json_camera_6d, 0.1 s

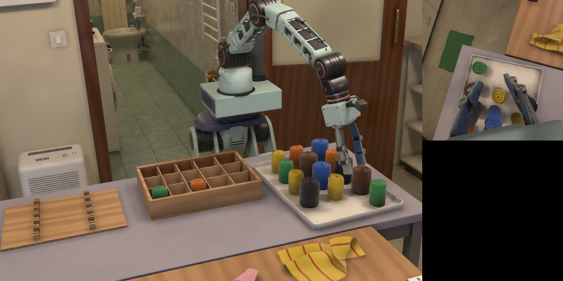R 402 62 1520, 28 94 18, -67 32 -67, 63. Base. Camera 801, -5 -92 -39
{"arm": {"position": [0.402, 0.062, 1.520], "rotation": [0.686, -0.063, -0.725, -0.674, 0.322, -0.665], "gripper": 0.063}, "base": [0.000, 0.000, 0.000]}

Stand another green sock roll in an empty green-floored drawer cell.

{"arm": {"position": [0.447, 0.064, 1.516], "rotation": [0.675, -0.067, -0.735, -0.684, 0.318, -0.657], "gripper": 0.063}, "base": [0.000, 0.000, 0.000]}
